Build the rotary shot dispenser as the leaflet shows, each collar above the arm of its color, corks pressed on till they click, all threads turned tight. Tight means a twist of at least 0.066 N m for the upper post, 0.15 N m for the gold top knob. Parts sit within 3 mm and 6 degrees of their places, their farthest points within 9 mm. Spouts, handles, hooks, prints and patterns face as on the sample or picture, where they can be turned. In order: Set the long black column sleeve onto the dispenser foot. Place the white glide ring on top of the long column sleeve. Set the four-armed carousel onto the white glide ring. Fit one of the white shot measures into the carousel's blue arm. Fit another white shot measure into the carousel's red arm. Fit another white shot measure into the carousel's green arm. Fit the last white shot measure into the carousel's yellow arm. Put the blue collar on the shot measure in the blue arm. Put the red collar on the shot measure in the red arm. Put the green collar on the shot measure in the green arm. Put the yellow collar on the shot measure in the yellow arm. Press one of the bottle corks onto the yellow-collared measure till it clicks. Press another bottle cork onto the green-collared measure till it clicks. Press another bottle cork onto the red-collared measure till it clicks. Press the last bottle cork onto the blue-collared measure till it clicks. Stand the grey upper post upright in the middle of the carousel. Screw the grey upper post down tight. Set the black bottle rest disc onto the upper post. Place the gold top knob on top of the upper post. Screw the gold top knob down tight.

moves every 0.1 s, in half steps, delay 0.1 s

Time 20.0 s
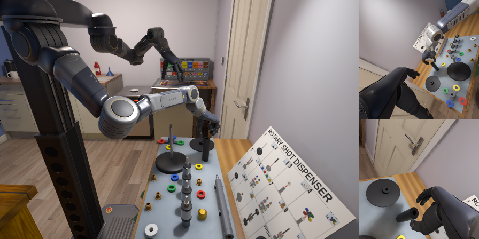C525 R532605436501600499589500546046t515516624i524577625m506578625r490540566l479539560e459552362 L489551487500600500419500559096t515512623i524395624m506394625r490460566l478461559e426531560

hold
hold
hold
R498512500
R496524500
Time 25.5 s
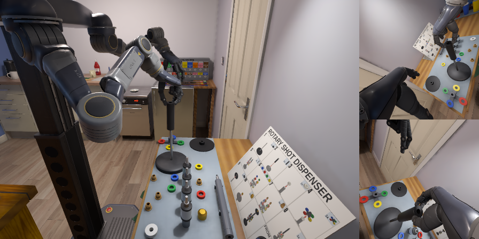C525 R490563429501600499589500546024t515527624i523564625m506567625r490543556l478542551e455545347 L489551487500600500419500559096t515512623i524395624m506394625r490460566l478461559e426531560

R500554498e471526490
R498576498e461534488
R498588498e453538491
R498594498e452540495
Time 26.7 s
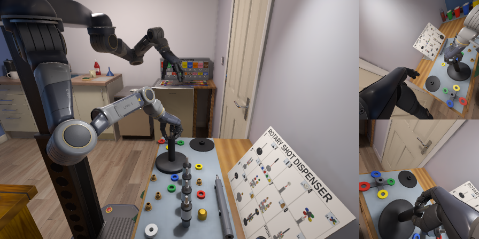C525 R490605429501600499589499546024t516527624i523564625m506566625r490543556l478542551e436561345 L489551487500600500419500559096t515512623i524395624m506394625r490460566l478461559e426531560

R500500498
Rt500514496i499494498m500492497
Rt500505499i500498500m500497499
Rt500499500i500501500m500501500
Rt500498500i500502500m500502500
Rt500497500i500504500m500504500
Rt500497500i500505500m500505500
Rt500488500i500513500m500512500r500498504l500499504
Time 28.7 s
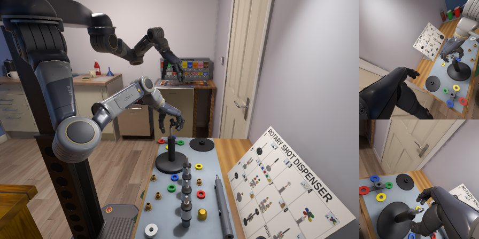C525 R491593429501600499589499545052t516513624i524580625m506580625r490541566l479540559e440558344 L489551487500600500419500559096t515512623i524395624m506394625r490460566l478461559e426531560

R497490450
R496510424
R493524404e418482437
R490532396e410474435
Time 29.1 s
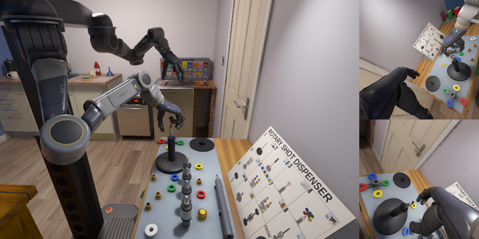C525 R490590419501600499589500545052t516513624i524580625m506580625r490541566l478539560e434556337 L490551487500600500419500559096t515512623i524395624m506394625r490460566l478461559e426531560

R490538394e409470443
R488540397e413464453
R486542399502500502500
R484542399
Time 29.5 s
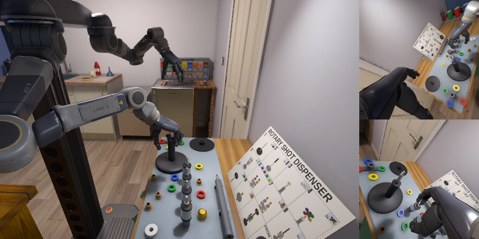C525 R489598396501600499589499546052t516513624i524580625m506580625r490541566l478539560e414549325 L489551487500600500419500559096t515512623i524395624m506394625r490460566l478461559e426531560

R484544399
R482546401
R480548403
R481550405
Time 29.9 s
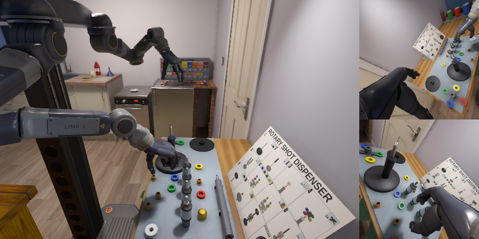C525 R485608374500600500589500546052t516513624i524580625m506580625r490541566l478539560e400539318 L489551487500600500419500559096t515512623i524395624m506394625r490460566l478461559e426531560

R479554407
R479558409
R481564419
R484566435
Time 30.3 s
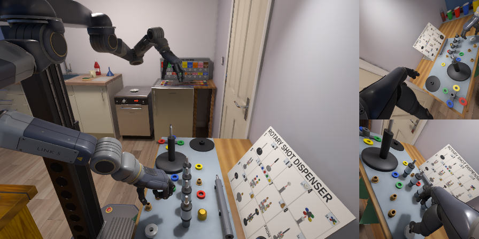C525 R481620353500600500589500546052t516513624i524580625m506580625r490541566l478539560e397529315 L489551487500600500419500559096t515512623i524395624m506394625r490460566l478461559e426531560

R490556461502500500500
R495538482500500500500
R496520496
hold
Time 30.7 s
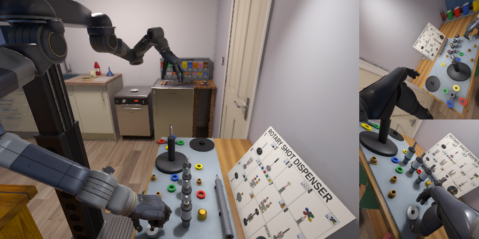C525 R479632343500600501589500545052t516513624i524580625m506580625r490541566l478539560e393539319 L489551487500600501419500559096t515512623i524395624m506394625r490460566l478461559e426531560

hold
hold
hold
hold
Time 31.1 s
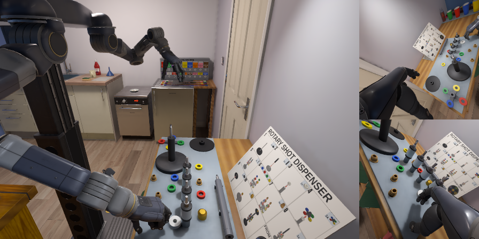C525 R479633343500600500589500545052t516513624i524580625m506580625r490541566l478539560e393540320 L489551487500600500419500559096t515512623i524395624m506394625r490460566l478461559e426531560

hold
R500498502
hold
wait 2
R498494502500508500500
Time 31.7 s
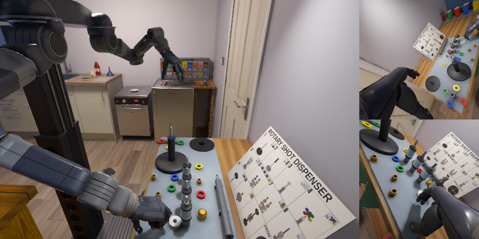C525 R479633344500600500589500545052t516513624i524580625m506580625r490541566l478539560e393540320 L489551487500600501419500559096t515512623i524395624m506394625r490460566l478461559e426531560

R500490502502516500500
R502490502502524500500
R504492504502530498500e515474487
R506492508504532498500e484512507
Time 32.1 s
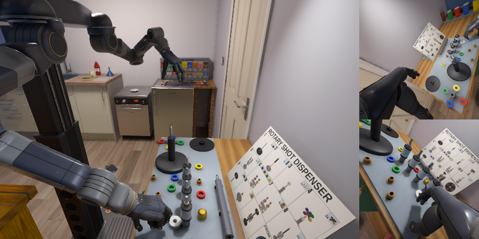C525 R480632344500600501594500535052t516513624i524580625m506580625r490541566l478539560e395536317 L489551487500600501419500559096t515512623i524395624m506394625r490460566l478461559e426531560

R506494508506534498500e450560537
R506496506504536498500e437588560
R506496504502538498500e448586569
R508496502502538498500e467570562
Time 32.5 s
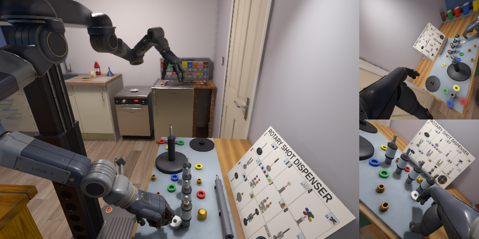C525 R482631345502600504599497510052t516513624i524580625m506580625r490541566l478539560e387545324 L489551487500600501419500559096t515512623i524395624m506394625r490460566l478461559e426531560

R508498502502538500500e488544541
R508500506502538500500e501526522
R510500505502538498500e505520518
R510498503504538498500e507524522
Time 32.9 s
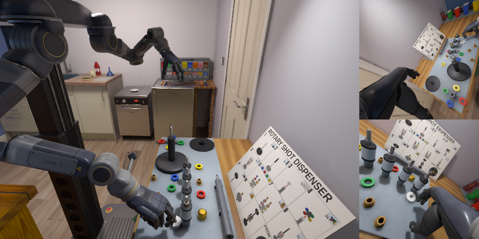C525 R484630346504600505598497481052t516513624i524580625m506580625r490541566l478539560e382556333 L489551487500600500419500559096t515512623i524395624m506394625r490460566l478461559e426531560

R508498504504538498500e507528526
R508500506502538498500e512532529
R510500507502538498500e517528525
R512500507504538498500e525522517
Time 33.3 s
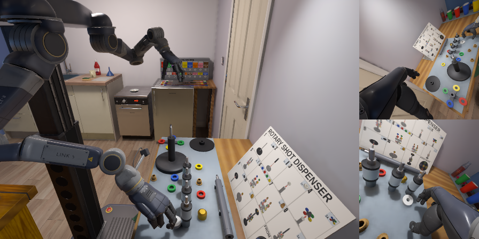C525 R486630347507600506589496454052t516513624i524580625m506580625r490541566l478539560e384562339 L489551487500600500419500559096t515512623i524395624m506394625r490460566l478461559e426531560

R512500505504536498500e531516508
R510502505502536498500e534512504
R510502505502538500500e540512504
R512500505504538498500e537520516
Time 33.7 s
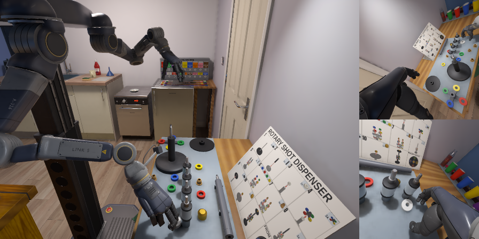C525 R489631348510599506572496431052t516513624i524580625m506580625r490541566l478539560e390566341 L489551487500600500419500559096t515512623i524395624m506394625r490460566l478461559e426531560

R514500505504538498500e532530534
R514500505504538498500
R512502507502538498500
R514504507502536498500
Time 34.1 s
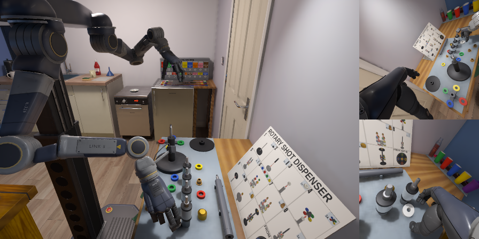C525 R493631349513599505549498413052t516513624i524580625m506580625r490541566l478539560e397571348 L489551487500600500419500559096t515512623i524395624m506394625r490460566l478461559e426531560

R514504507504534500500e535526552
R510506503502528500500
R504508504500520500500
R502506502500512498500
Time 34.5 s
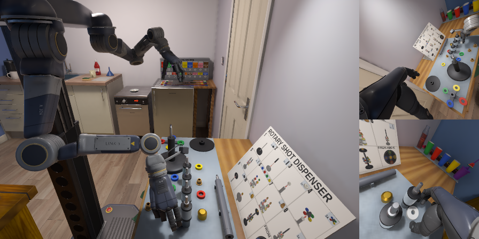C525 R496632351515599504526500403052t516513624i524580625m506580625r490541566l478539560e404577358 L489551487500600500419500559096t515512623i524395624m506394625r490460566l478461559e426531560

hold
R498498498
hold
hold
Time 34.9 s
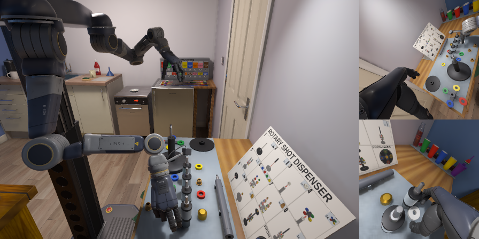C525 R497633351515599503520500402052t516513624i524580625m506580625r490541566l478539560e406577359 L489551487500600500419500559096t515512623i524395624m506394625r490460566l478461559e426531560

R500514500
R502532500
R500528500
hold
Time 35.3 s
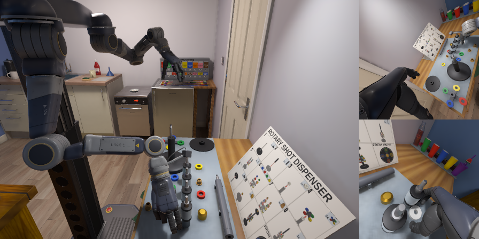C525 R497636351515599503520500402052t516513624i524580625m506580625r490541566l478539560e407577359 L489551487500600500419500559096t515512623i524395624m506394625r490460566l478461559e426531560

R498500500
hold
Rt499502500i500499500m500499500
Rt499506500i500495500m500496500
hold
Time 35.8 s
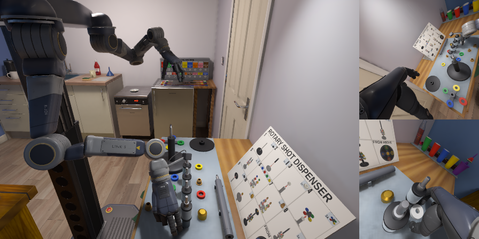C525 R497638351515599503520500402051t515513624i524579625m506580625r490541566l478539560e407577360 L489551487500600500419500559096t515512623i524395624m506394625r490460566l478461559e426531560

Rm500496500
Rt500504500i500496500m500496500
Ri500496500m500496500
Rt500503500m500496500
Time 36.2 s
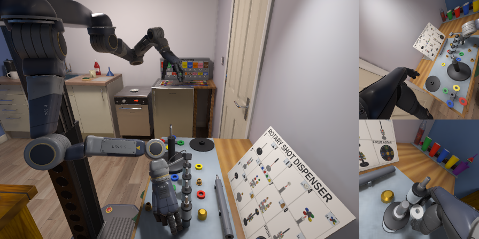C525 R497638351515599503520500402040t515519624i524574625m506575625r490541566l478539560e407577360 L489551487500600500419500559096t515512623i524395624m506394625r490460566l478461559e426531560

Rt500503500i500496500m500496500
Rt500504500m500496500
Rt500500501i500497500m500496500
Ri500501500m500501500
Rt501508499i500498500m500497499r500500499l501500499
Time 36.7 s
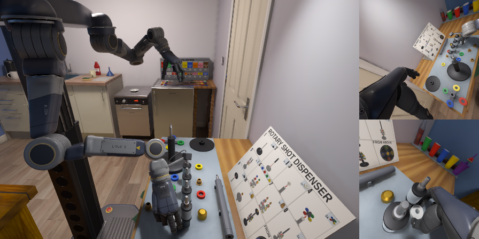C525 R497638351515599503520500402034t515521624i524570625m506571625r490541566l478539560e407577360 L489551487500600500419500559096t515512623i524395624m506394625r490460566l478461559e426531560

Rt502517496i499494499m500494498r500500497l501500497
Rt502521494i499491498m500491497
Rm500491497r500500497
R496488498t501519495i499489498m500489497r500500497l501501497
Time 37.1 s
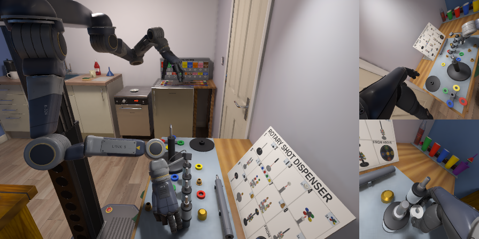C525 R497638351515599503520500402032t515524624i524570625m506571625r490541564l479539557e407577360 L489551487500600500419500559096t515512623i524395624m506394625r490460566l478461559e426531560

R494470498500498500500
R478450501500494500500r500500497e472500500
R456432502500486500500r500500497l500500498e448498495
R445426515500478500500e441478455
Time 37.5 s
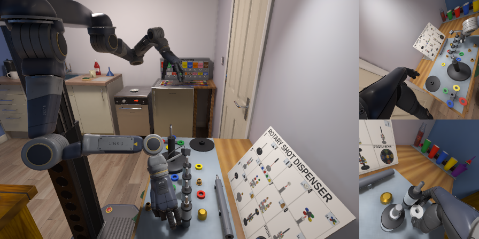C525 R495632351515599503523500403031t515524624i524569625m506570625r490541561l479540555e404577360 L490551487500600500419500559096t515512623i524395624m506394625r490460566l478461559e426531560

R440432533500468500500i498490497r500501497l500500498e455448404
R443442551500464502500e480430387
R455448563502462502500e510428397
R474450572502462502500r500501498l500501499e528448430
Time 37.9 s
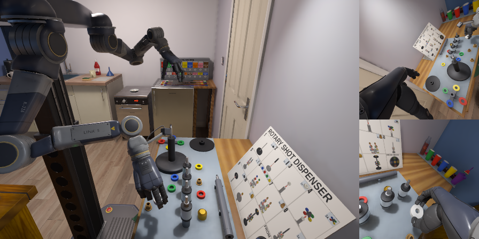C525 R483617358515599506543499410031t515524624i524569625m506570625r490541558l479540552e394568343 L489551487500600500419500559096t515512623i524395624m506394625r490460566l478461559e426531560

R486450579500462502500e532474466
R497448586500462500500
R501448588500462500500
R505450588500462500500
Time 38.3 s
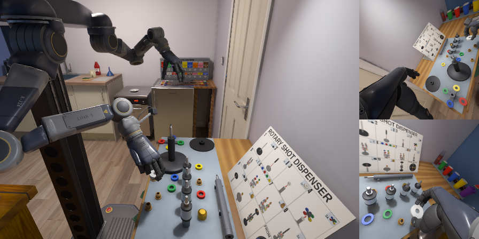C525 R480606375512599510567500425031t515524624i524569625m506570625r490542556l478541551e400561334 L490551487500600501419500559096t515512623i524395624m506394625r490460566l478461559e426531560

R511452590502462500500e548528533
R517452591502462500500e555532545
R519452591500464500500e565528548
R519454593500464500500e573520548
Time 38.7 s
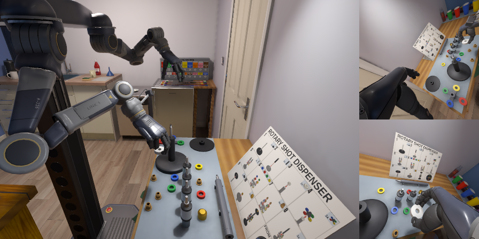C525 R482595395508599513585500448031t515524624i524569625m506570625r490542556l478541551e411566340 L489551487500600500419500559096t515512623i524395624m506394625r490460566l478461559e426531560

R521456593500462500500e581510548
R523458591500462500500e584498541
R523460587502464498500e586486535
R520470573502470498500e570482526
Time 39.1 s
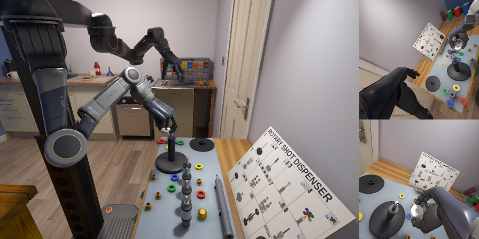C525 R487585416503599514596501473031t515524624i524569625m506570625r490542556l478541551e429569351 L489551487500600500419500559096t515512623i524395624m506394625r490460566l478461559e426531560

R513484553502478498500e547484519
R506498532502486500500
R501512512
R498512500
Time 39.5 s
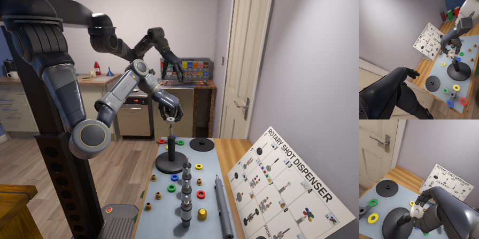C525 R491582428501599515600500491031t515524624i524569625m506570625r490542556l478541551e440565356 L490551487500600500419500559096t515512623i524395624m506394625r490460566l478461559e426531560

hold
hold
R498500498
hold
hold
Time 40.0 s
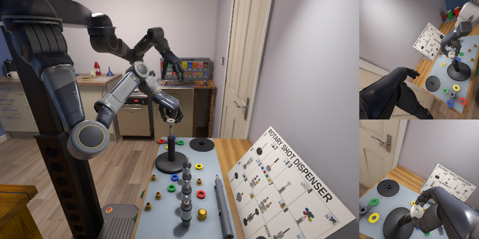C525 R491583428501599516600500491031t515524624i524569625m506570625r490542556l478541551e439566355 L489551487500600500419500559096t515512623i524395624m506394625r490460566l478461559e426531560

hold
R498500496
hold
hold
R496508498
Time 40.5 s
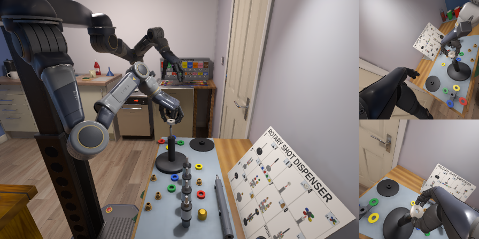C525 R491583428501599516600500491031t515524624i524569625m506570625r490542556l478541551e439566355 L489551487500600500419500559096t515512623i524395624m506394625r490460566l478461559e426531560

R494520500
R496526500
R498532498
R498548498
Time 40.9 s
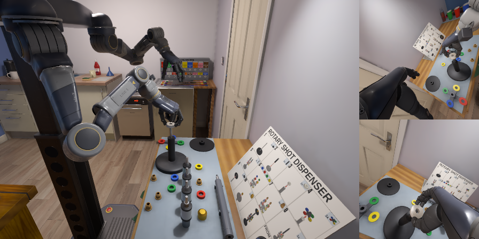C525 R490588428501599516600500491031t515524624i524569625m506570625r490542556l478541551e436567355 L489551487500600500419500559096t515512623i524395624m506394625r490460566l478461559e426531560

R496562498e467510492
R498554498
R498540498
R498522498
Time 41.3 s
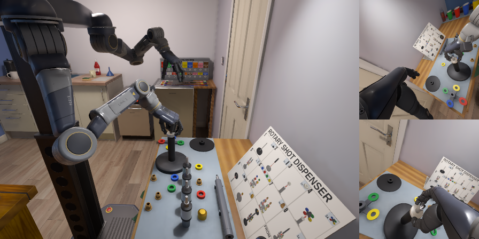C525 R490600428501599516600501491031t515524624i524569625m506570625r490542556l478541551e430570354 L489551487500600500419500559096t515512623i524395624m506394625r490460566l478461559e426531560

hold
hold
Rt501515497i499493499m499492498r500501500l500501500 L498500496500502500500t500496501i500507501m500504500
R498498498t500505499i500497499m500497499 L498506492500504500500t500488501i500515501m500512500
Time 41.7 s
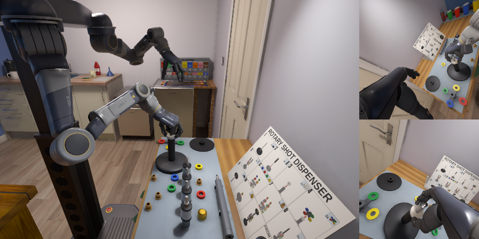C525 R490601428501599516600500491031t515523624i524569625m506570625r490542556l478541551e429570354 L489551487500600500419500559096t515512623i524395624m506394625r490460566l478461559e426531560

R498484496t500499500i500501500m500501500r500499500l500499500 L495530486500506500500t500489501i500514501m500512500
R498464492t500498500i500502500m501502500r500499500l500499500 L495554482500508500500t500487500i500511500m500512500
R497436486t500497500i500503500m500503500 L495576480500510500500t500488500i500511500m500512500
R497414478500496498500t500496500i500504500m500505500e533478488 L495592478500512498500t500487500i500511500m500512500e473550483
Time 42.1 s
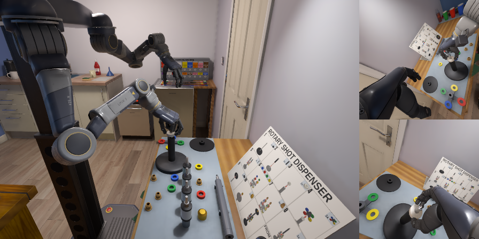C525 R490596427501599516600500491035t515521624i524571625m507571625r490541556l478540551e430570354 L489560484500600500422499563074t515498624i524411626m506408625r490460566l478461559e425536558

R494410460498488498500t500493500i500508500m500508500r500499504l501499503e528468468 L493598476500512498500t500487500i500510500m500512500e469548482
R493416442494478498500t500494500r500499503 L495598478500510500500t500495500i500505500m500505500e473548480
R494432428494470498500i500505500r500499507l501499506 L495598478500510500500t500497500i500503500m500505500e475544477
R493446420492466498500 L495600478500510498500t500502500m501500500e477538477
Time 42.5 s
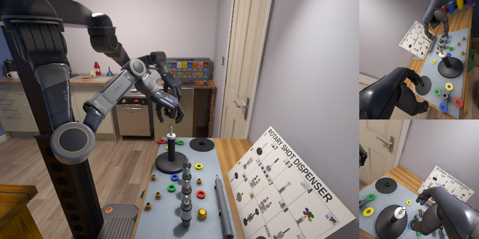C525 R490577418501599513600499503049t515515624i524578625m507579625r490541559l479539554e434564347 L489582480500600500428500569050t515486624i524422626m506420625r490460566l478461559e419547554

R493456418492464498500 L495600480500510498500t500493499i500505499m500504499r500500499l501500499
R493462420492464498500r500500502l500500502 L495598484500510500500t500498500i500501500m500502500l501500500
R493462418492464498500r500500502l500500502 L495598486500508500500t500492499i500504499m500505499
R493462414492464498500 L495598488500506500500t500501500i500498500m500501500
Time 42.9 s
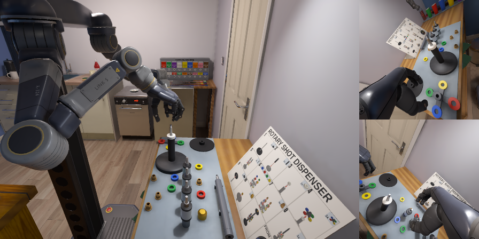C525 R489568399500600507595498530051t515514624i524579625m507580625r490540564l479539558e425556333 L488604476500600500434500575044t515483624i524425625m506423625r490460566l479461559e415554549

R493458410492466498500 L497592490500504498500
R491454408494470498500 L498580494
R491452416496478500500r500500501 L498556498500502500500
R492454428496484500500 L498534500
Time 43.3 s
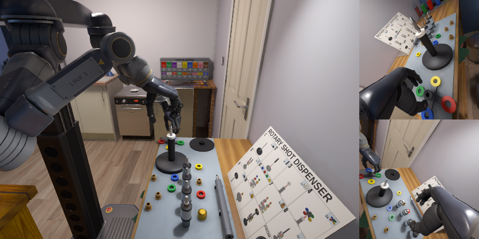C525 R488559379500600501586499551051t515514624i524579625m507580625r490540565l479539559e414548324 L488623474500600500436500576044t515483624i524424625m506424625r490460566l479461559e413560544

R495464450 L498516500
R496476470
R497488488500498500500
R498496496
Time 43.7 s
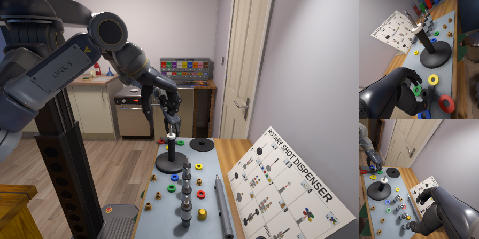C525 R487552369500600500583500556051t515514624i524579625m507580625r490540566l479539559e411543321 L488626474500600500436500577044t515483624i524424625m506424625r490460566l479461559e414561543

hold
hold
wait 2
R496500504
hold
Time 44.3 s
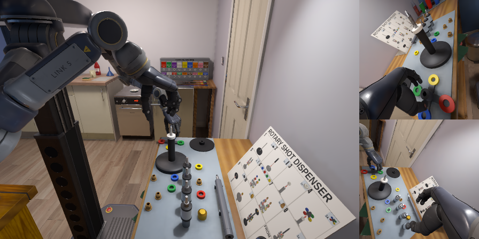C525 R487552369500600500583500556051t515514624i524579625m507580625r490540566l479539559e411543321 L488626474500600500436500577044t515483624i524424625m506424625r490460566l479461559e414561543

hold
R498498502
Re500492496
hold
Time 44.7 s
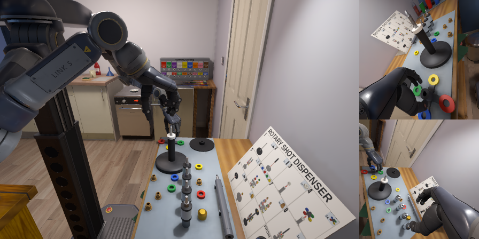C525 R487552370500600500583500556051t515514624i524579625m507580625r490540566l479539559e411543321 L488626474500600500436500577044t515483624i524424625m506424625r490460566l479461559e414561543

L498508502
L498520502
L498528502
L498530502
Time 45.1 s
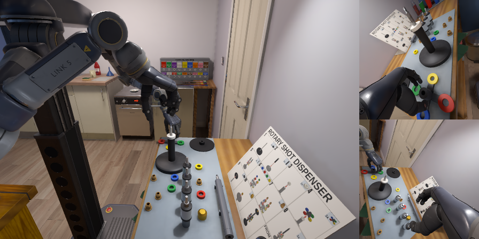C525 R487552370500600500583500556051t515514624i524579625m507580625r490540566l479539559e411542320 L488629474500600500436500577044t515483624i524424625m506424625r490460566l479461559e414561543

L496522500
L496510498
L498502500
hold
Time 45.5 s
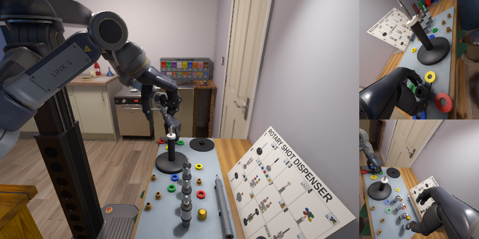C525 R487552370500600500583500556051t515514624i524579625m507580625r490540566l479539559e411542320 L488633474500600500436500577044t515483624i524424625m506424625r490460566l479461559e414562542

hold
Lt500495500i500504500m500504500
hold
Li500504500m500504500
Lt500497500i500504500m500504500
Lt500497500i500504500m500504500
Li500504500m500504500
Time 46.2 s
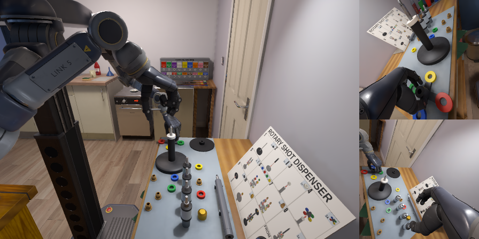C525 R487552370500600500583500556051t515514624i524579625m507580625r490540566l479539559e411542320 L488633474500600500436500577035t515478624i524428625m506429625r490460566l479461559e414562542

Lt500497500i500504500m500504500
Lt500497500i500504500m500504500
Lt500496500i500504500m500504500
Lt500501500i500504500m500504500
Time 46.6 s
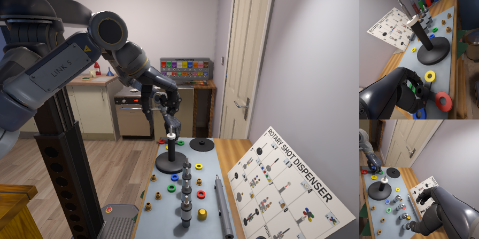C525 R487552370500600500583500556051t515514624i524579625m507580625r490540566l479539559e411542320 L488633474500600500436500577027t515476624i524434625m506434625r490460566l479461559e414562542

Lt500498500i500501500m500501500
Lt500490498i499504499m500503499r500500498l500499499
Lt501481495i499506498m500506497r500500497l500500497
Lt502479494i499508497m500507496l501500497
L498490500t502480494i499510497m500509496r500500497l501500497
L498476500t502481495r500500497l501499498
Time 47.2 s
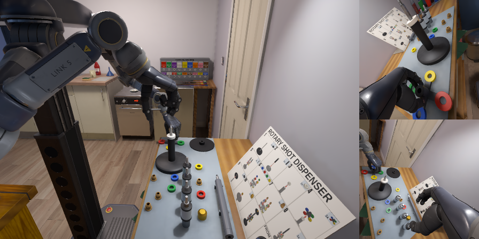C525 R487552370500600500583500556051t515514624i524579625m507580625r490540566l479539559e411542320 L488633474500600500436500577023t515473624i524435625m506435624r490460563l479461557e414562542

L496454494l500500498
L491430482r500500497l500500498
L486414473500498500500
L484410465i498510497r500499497l500499498
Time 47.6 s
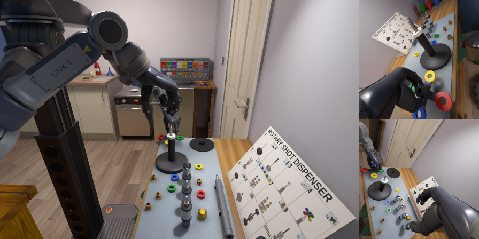C525 R487552370500600500583500556051t515514624i524579625m507580625r490540566l479539559e411542320 L487622471500600500436500577023t515473624i524435625m507436624r490460560l479461554e413561543

L482410457500498500500
L481412451500498500500
L483414447500498500500m499509497r500499499l500499499
L483416445498498500500
